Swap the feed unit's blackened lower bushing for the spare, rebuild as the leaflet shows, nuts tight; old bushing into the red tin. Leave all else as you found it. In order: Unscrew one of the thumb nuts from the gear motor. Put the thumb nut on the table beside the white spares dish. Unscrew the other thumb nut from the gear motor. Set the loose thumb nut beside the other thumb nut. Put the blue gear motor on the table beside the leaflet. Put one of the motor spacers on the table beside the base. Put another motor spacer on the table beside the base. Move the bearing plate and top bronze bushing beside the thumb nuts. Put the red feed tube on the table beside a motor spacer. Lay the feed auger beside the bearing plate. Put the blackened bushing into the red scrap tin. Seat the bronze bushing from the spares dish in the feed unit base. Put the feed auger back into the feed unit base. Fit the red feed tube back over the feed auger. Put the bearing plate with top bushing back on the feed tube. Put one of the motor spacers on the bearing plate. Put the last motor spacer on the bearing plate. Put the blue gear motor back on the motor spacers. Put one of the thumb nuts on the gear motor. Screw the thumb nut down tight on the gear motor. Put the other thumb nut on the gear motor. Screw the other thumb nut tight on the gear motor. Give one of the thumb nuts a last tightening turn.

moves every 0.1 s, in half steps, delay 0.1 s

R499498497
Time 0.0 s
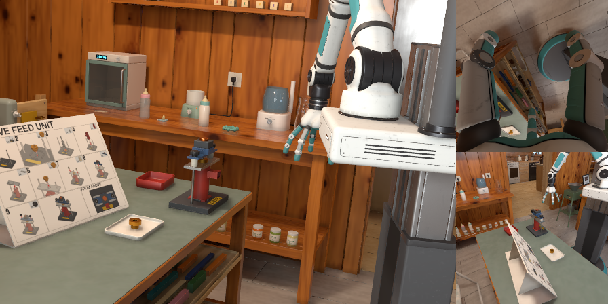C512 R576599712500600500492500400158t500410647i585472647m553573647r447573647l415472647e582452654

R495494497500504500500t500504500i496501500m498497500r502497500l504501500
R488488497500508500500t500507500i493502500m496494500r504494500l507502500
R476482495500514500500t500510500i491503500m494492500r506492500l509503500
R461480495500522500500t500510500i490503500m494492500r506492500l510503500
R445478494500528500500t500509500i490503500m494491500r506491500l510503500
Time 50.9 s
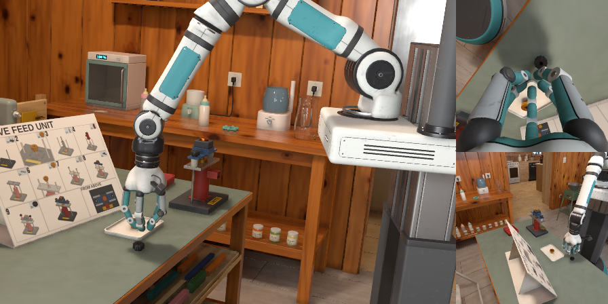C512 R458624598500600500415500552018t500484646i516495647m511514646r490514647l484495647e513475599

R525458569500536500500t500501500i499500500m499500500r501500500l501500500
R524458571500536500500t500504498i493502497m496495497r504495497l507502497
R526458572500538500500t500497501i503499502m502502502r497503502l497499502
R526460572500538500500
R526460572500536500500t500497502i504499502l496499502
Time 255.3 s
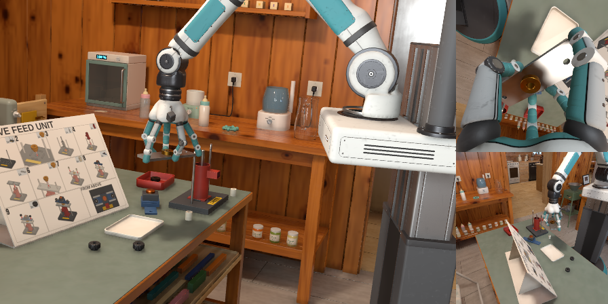C512 R467590644500600499427500569055t500463647i589471645m519528645r480528646l409470645e535454621

R546480599502474501500
R547484602502476501500
R547488602503476499500t500529486m499479493
R545492597501476498500
R540496588500478500500
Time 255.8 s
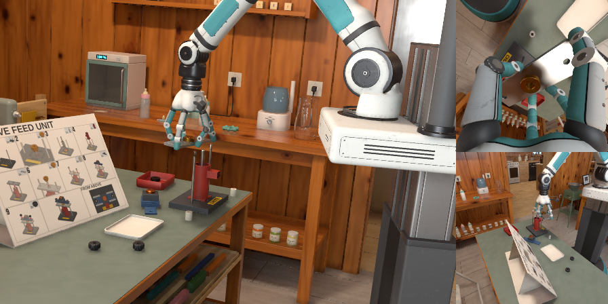C512 R479586672500600500413500549055t500463647i589471645m520528645r480528646l409470645e542454632

R535502576500482500500
R528506558503486499500
R519508540503488499500m500479493r502476491
R513508524
R509508513500496500500
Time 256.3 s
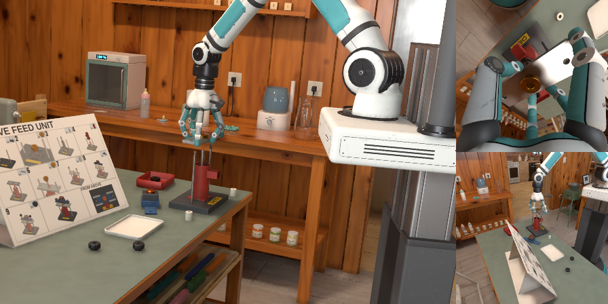C512 R486588688500600500407500536055t500463647i589471645m520528646r480528646l409470645e543457639

R505506504
R502504501502498501500
hold
hold
Rm501479493r501476491
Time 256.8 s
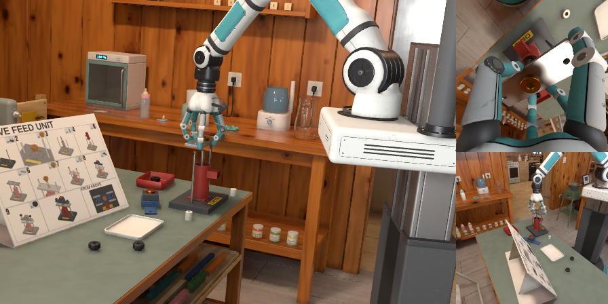C512 R487590690500600500406500534055t500463647i589471645m520528646r480528646l409470645e543457640

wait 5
Rm502479493r500475491
R504498497
hold
R502498496
hold
hold
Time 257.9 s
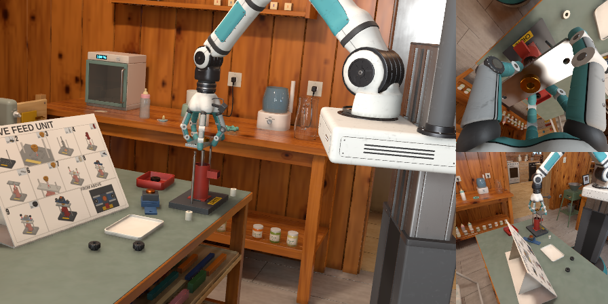C512 R487590689500600500406500534055t500462647i589471645m520528646r480528646l409470645e543457640

R503496499
hold
R503502499498500499500
R503508499m503480493r499475491
R503510499
R503506499499500502500
R503504499
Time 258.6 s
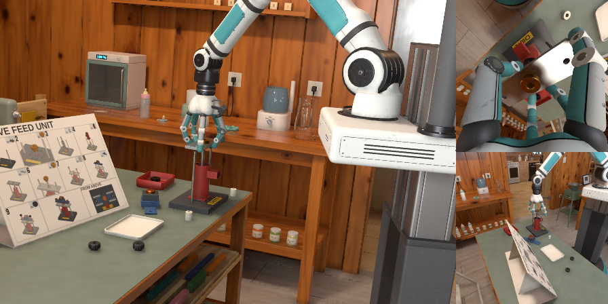C512 R487592689500600499406501534055t500462647i589471645m520528646r480528646l409470645e542459641

R503504499
R501506498
R501506498
R503506499
R503504499
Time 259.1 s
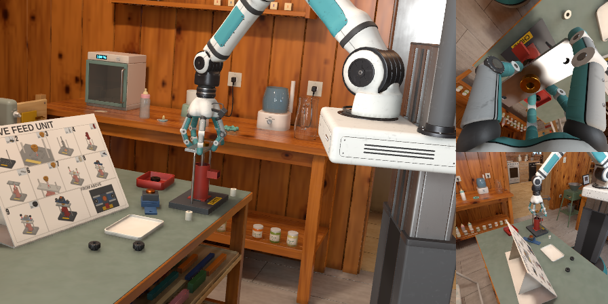C512 R487594689500600499406500534055t500462647i589471645m520528646r480527646l409470645e541460642

Rm504480494r498475491
R504498497
hold
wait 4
R503510499
R502526501500498500500
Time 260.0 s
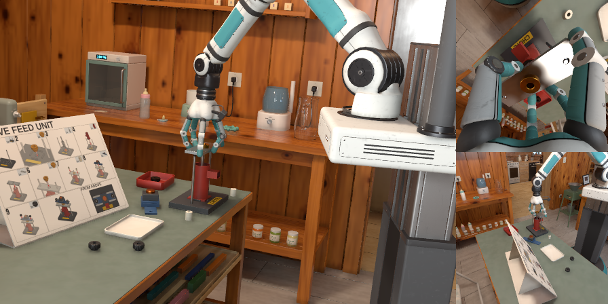C512 R487596689500600499406500534055t500462647i589471645m521528646r480528646l409470645e541461642

R502536501
R503538499499500502500
R503532499
R503520499
R501512498
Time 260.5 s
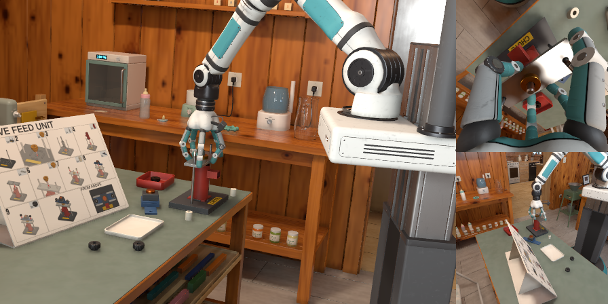C512 R487605690499600498406500533057t500462647i589471645m523528646r478527646l409470645e537466646

R502508496t500523490m497486495r503483494
Rt500508498m500494499r500494499
R503500499t500499500m500500501r499500500
Rm501500500r499500500
Rt500499500m501500500
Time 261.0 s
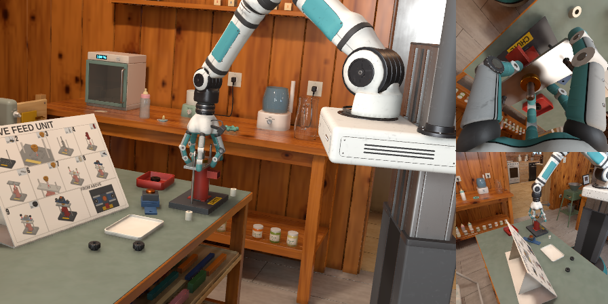C512 R487607689499600498406500534059t500460647i589471645m523529647r478529647l409470645e537467646

Rm501500499r499500499
Rt500498500i502500499m503502500r497502500l499500499
Rt500494499i508497496m504506499r495506499l492497495
Ri514496492m504507500r495507500l487496492
Rt500498500i517495490m501504500r498505500l487496492
Ri515495490r500502500l487496491
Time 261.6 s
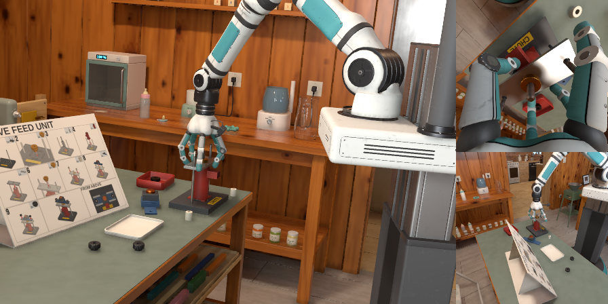C512 R487607689499600498406500534074t500454646i602467638m527536646r473535646l398467638e537467646

Ri510497492l490497492
Rt500501500i505498495l493498494
Ri503499497m499500500l496499496
Ri502499498l497499497
R501496498l496499496
R503486499i504499496
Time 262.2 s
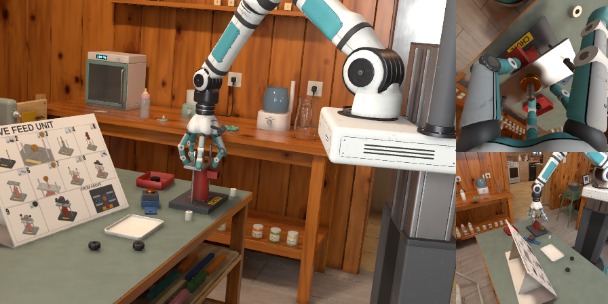C512 R487607689499600498406500534073t500456647i609465633m526536646r474536646l390464632e537467646

R503474499
R503458499
R501446498
R501442498
R504450497
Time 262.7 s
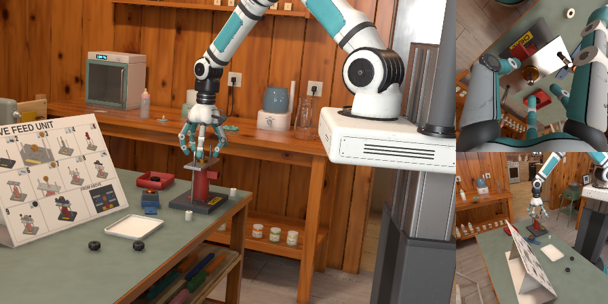C512 R487596690499600499406499534073t500456647i609465632m526536646r474536646l389464631e541460642

R503462499
R503472499
R500482500
hold
hold
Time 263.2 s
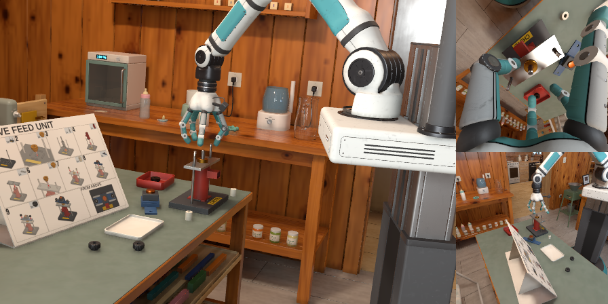C512 R487589689499600499406500534073t500456647i609465632m526536646r474536646l389464631e543457640

R503500499
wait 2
Rt500498501i502499498m501502501r499502501l498499498
Rt500487503i496501503m508510503r492511503l504501503
Rt500474503i486504509m517524503r483524503l515505510
Rt500463500i480506512m523532500r477532500l522507514
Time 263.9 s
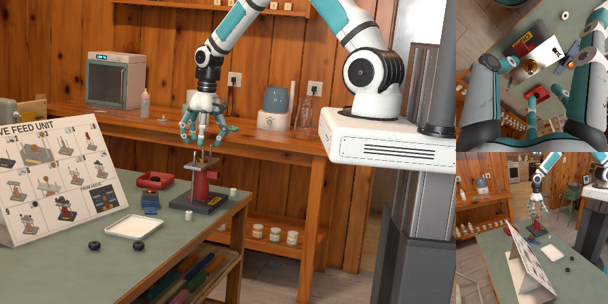C512 R487590689499600498406500534097t500443650i603467638m533545650r467546649l396466637e543458640

Rt500466497i483506509m520527497r480527497l519506510
hold
hold
Ri500500499
hold
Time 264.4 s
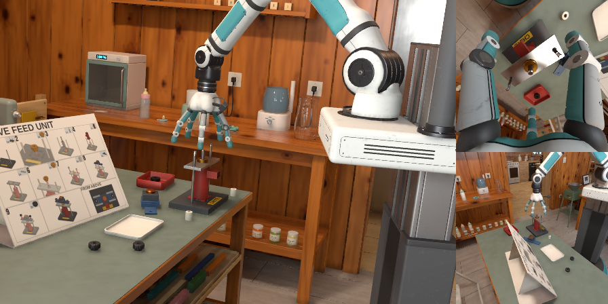C512 R487590689499600498406500534158t500410647i585473647m552572647r447572647l415472647e543458640

R502492501t500509500i497501500m498498500r502497500l503501500
R502480505t500513500i494502500m496495500r504494500l506502500
R502468519i491503500m494492500r506492500l509503500
R502458538t500508499i490503499m494491499r506492499l510503499
R503454559t500506500i490503500m494491500r506492500l510503500
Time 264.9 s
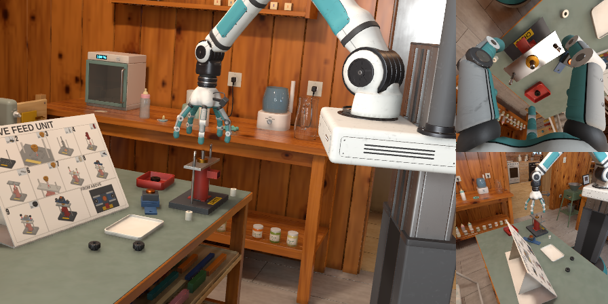C512 R487584694499600499406500534141t500423647i576476647m546564647r453564647l424475647e545456641

R510456576t500505500i490503500m494491500r506492500l510503500
R519466580t500505500i490503500m494491500r507491500l510503500
R532482573t500505500i490503500m493491500r507491500l511504500
R545504559t500506500i490503500m493491500r507491500l511504500
R558524545503500499500t500507500i490503500m493491500r507491500l511504500
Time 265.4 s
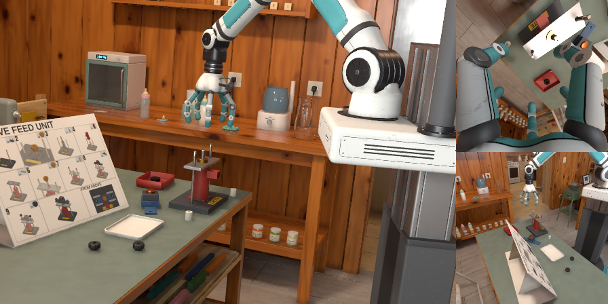C512 R495578715499600498406500534111t500433647i560481647m536549647r464550647l441481647e548459648

R565546531t500508500i489503500m493491500r507490500l511503500
R565564518t500508500i489503500m493490500r507490500l511503500
R560578509t500509500i489504500m493490500r507490500l511503500
R552588503t500508500i489504500m493490500r507490500l511504500
R541594502t500509500i489504500m493490500r507490500l512504500
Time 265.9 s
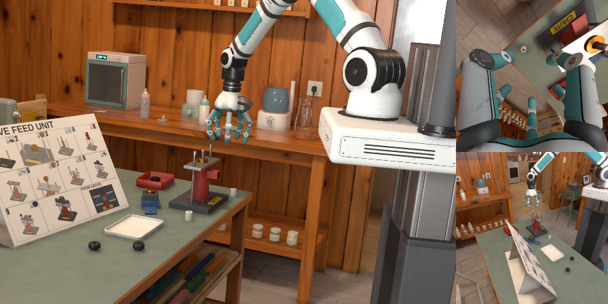C512 R510599719500600499406500534079t500445647i544486647m526536647r474536647l457486647e551465656

R534598498t500510500i489504500m493490500r507490500l512504500
R523594498t500511500i488504500m493490500r507490500l512504500
R517588497503500499500t500511500i488504500m493490500r507490500l511504500
R512576499t500511500i488504500m493491500r507490500l511504500
R508560497t500511500i494502500m496495500r503495500l506502500
